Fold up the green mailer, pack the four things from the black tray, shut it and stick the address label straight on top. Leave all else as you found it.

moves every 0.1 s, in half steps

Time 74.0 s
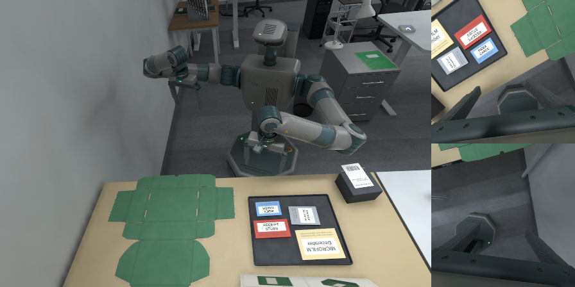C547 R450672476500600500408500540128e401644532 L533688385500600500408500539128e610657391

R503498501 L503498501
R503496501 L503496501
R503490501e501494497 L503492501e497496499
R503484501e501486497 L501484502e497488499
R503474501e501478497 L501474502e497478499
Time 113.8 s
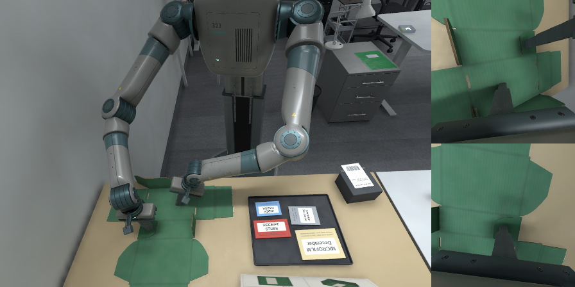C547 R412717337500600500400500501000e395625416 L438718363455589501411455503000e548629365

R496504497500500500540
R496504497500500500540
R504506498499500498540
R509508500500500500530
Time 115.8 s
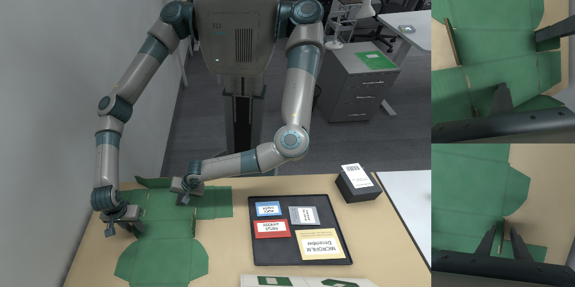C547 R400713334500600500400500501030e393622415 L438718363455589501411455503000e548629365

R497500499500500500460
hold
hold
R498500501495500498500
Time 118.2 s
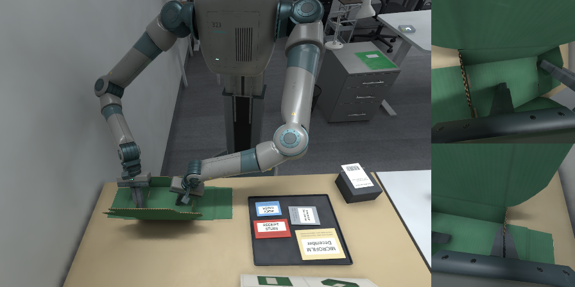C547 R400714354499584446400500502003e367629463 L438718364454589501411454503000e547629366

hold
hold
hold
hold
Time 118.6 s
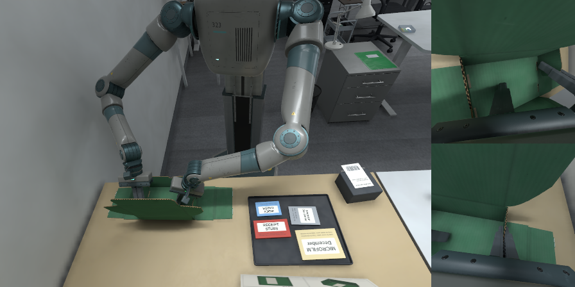C547 R400715355499585447400500502003e368630463 L438718364454589501411454503000e547629366

R504526504503498501500 L506506499
R504528504498498501500e504508503 L509474500501500493500e501476484
R504528504494498501500 L523430497500502482500e496440466
R504526503492498502500 L544390494499504471500e492404453
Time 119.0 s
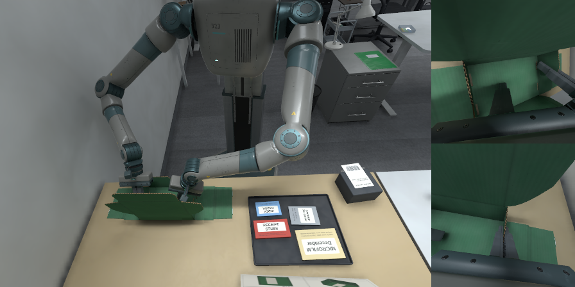C547 R400716355499582443400500502003e367631465 L439713363459591502409459503000e547627364

R504526504492500502500 L571370489497504463500
R504524504492500502500 L601384487498504461500
L629416484499504462500
R504522504501500502500 L649450481500502469500e574436465
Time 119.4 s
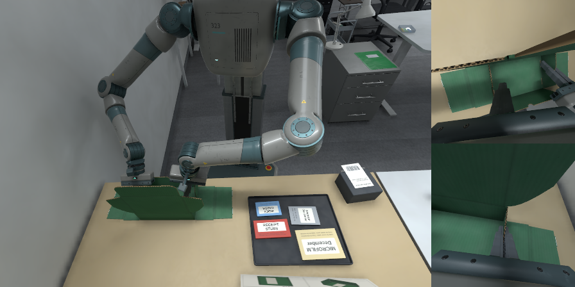C547 R400717355499578438400500502002e368633468 L455696361478597501403478505000e551610356

L664478478500502473500e593452471
L668496478499500476500e601464478
L664520482500500478500e600486490
L656544486501500479500e593500498
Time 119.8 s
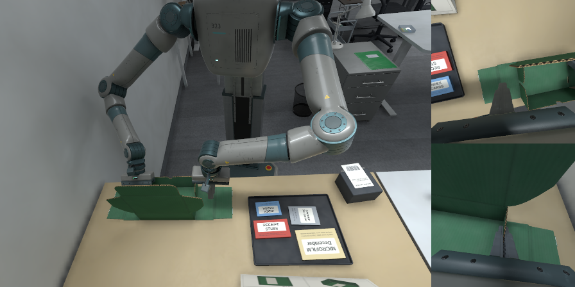C547 R400717355499578437400500502002e368633469 L480696357490599500401490505000e566604352

R504520504 L645568490502502481500e581516506
L629580493501500484500e568524510
L598576495500500487500
L565568496
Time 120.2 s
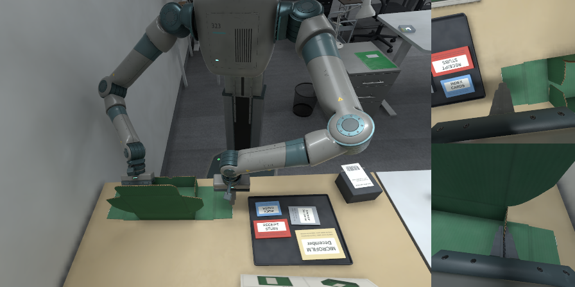C547 R400717355498578437400500502002e368633469 L500708356498600500400498505000e578607353

L536560500
L518554500
L509552500
L504548500
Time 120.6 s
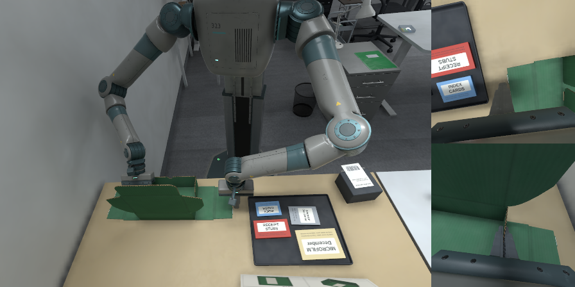C547 R400717355498578437400500502002e368633469 L503717356500600500400500505000e580612355

L502534499
hold
hold
hold
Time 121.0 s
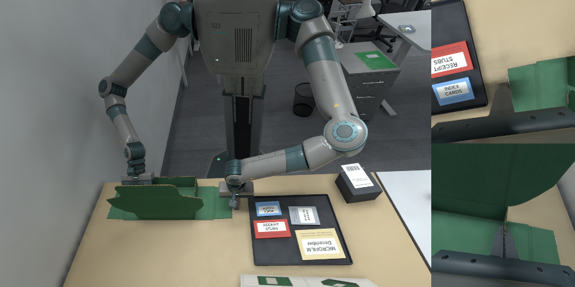C547 R400717355498578437400500502002e368633469 L503720356500600500400500505000e579614356

L496504502
L491502505500498500500
L482502505
L475502504
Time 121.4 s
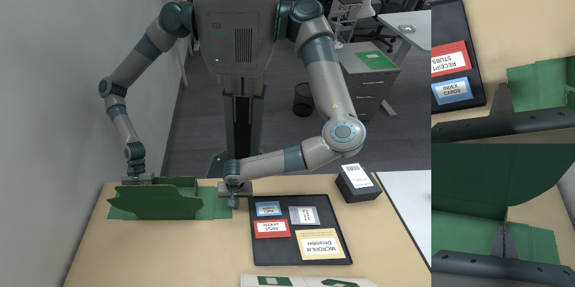C547 R400717355498578437400500502002e368633469 L501720356500600500400500505000e578615356

L479500502
L483496502
L483482502
L481462503e493476490
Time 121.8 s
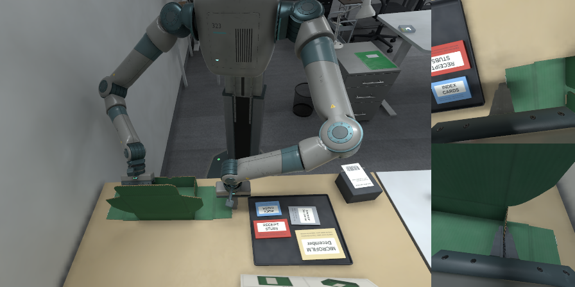C547 R399717354498578437400499503002e368634469 L501719357501600500400501504000e576615356

L476440501
R511520508506496499500 L465428502
L448430504
L430440504
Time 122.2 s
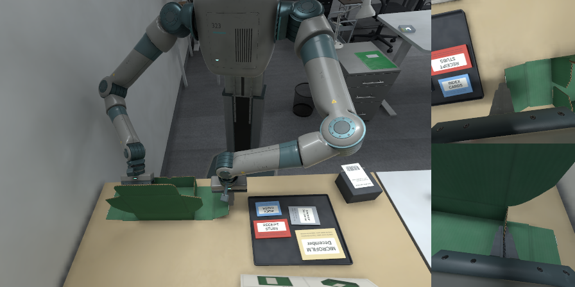C547 R399717354498577437400499503002e368634469 L497708357502600500400502504000e574609353

L411466505
L393490505
L389492507e407506507
L395486506e409496506
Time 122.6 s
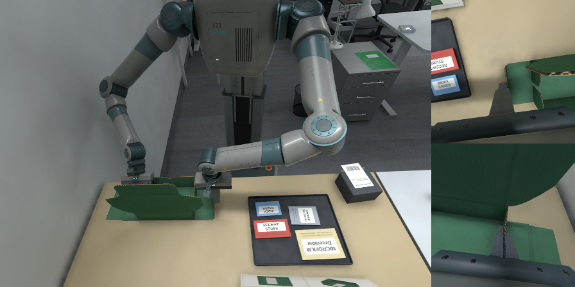C547 R399717354498577437400499503002e368634469 L481704358501600500400501504000e562608353

L406466505
L412452504
L426464504
L439476504
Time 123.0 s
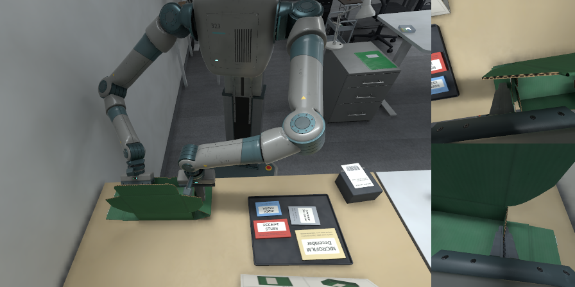C547 R399717354498577437400500502002e368634469 L468698358500600500400500504000e550605354

L461488502
hold
L494498501
hold
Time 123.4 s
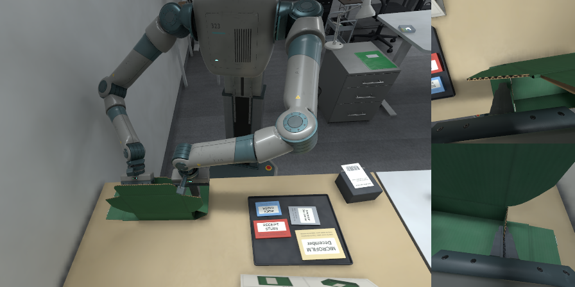C547 R399717354498577437400500502002e368634469 L464697358500600500400500504000e545605355

hold
L498500501500500500540
L494502501500498500540
L486506503500498500540
L479510502500500500540
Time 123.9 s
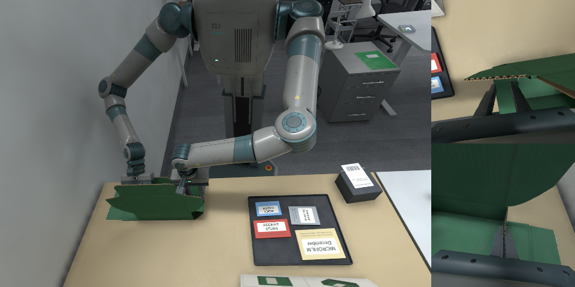C547 R399717354498577437400500502002e368634469 L463698358500600500400500504040e544605355

L470516502500500500540
L467520501500500500523
L476530501
L491536500
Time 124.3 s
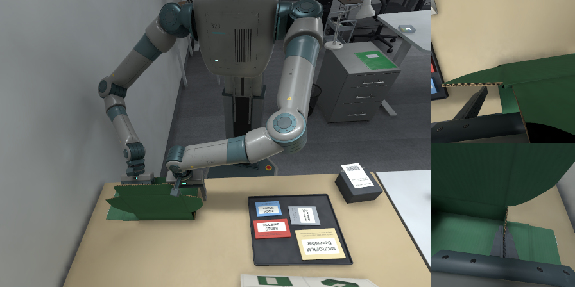C547 R399717354498577437400500502002e368634469 L458701358500600500400500504090e539608358

L504542500
L509540500
L509528500
hold
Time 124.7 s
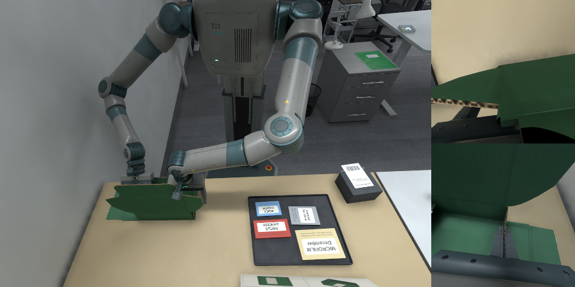C547 R399717354498577437400500502002e368634469 L458707358500600500400500504090e539612359

hold
hold
L503502501
Le496496500
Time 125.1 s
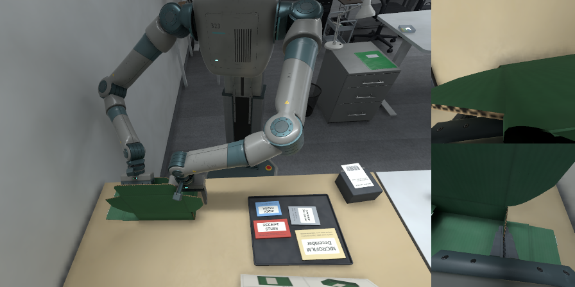C547 R399717354498577437400500502002e368634469 L458707358500600500400500504090e539612359

hold
hold
hold
L503502501500500500460
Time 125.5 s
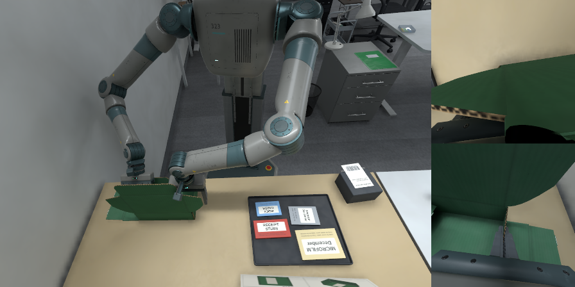C547 R399717354498577437400500502002e368634469 L458708358500600500400500504090e539611359

L503504501500500500460
L504506500500500500460
L504508500500500500460
L506510499499500498471
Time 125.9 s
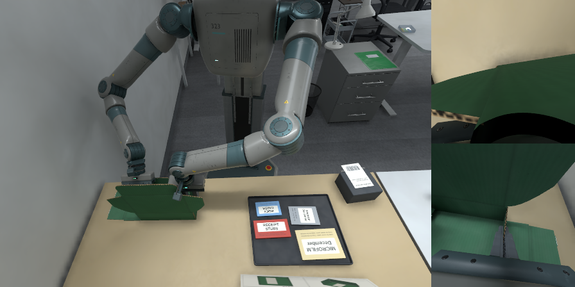C547 R400717355499578438400500502002e368633468 L458708359499600500400499504019e539612359

L508512498
hold
hold
hold
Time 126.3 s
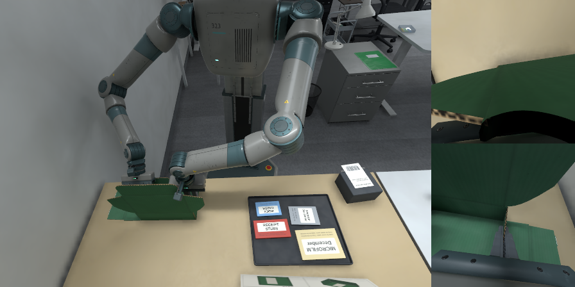C547 R400717355499578438400500501002e368633468 L458708359500600500400500503014e539612359

hold
R501518506
hold
hold
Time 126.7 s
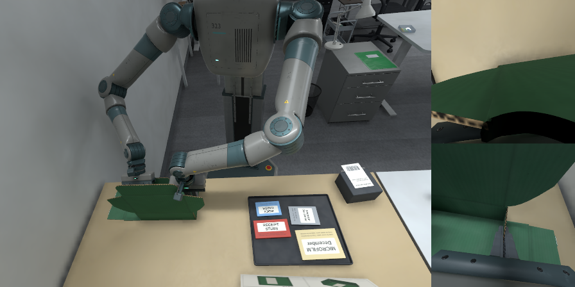C547 R400717355499578437400500501002e368633468 L459708359500600500400500503012e539612359

hold
hold
hold
hold
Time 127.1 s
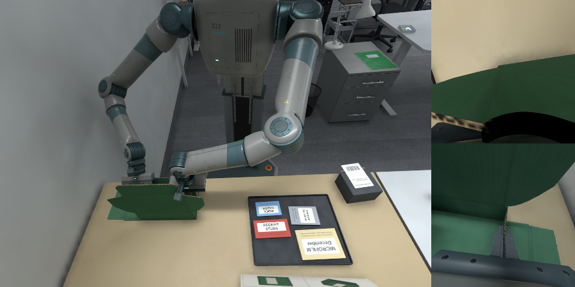C547 R400717355499578437400500501002e368633468 L459708359500600500400500503012e539612359

L501508497500500500504
hold
hold
hold
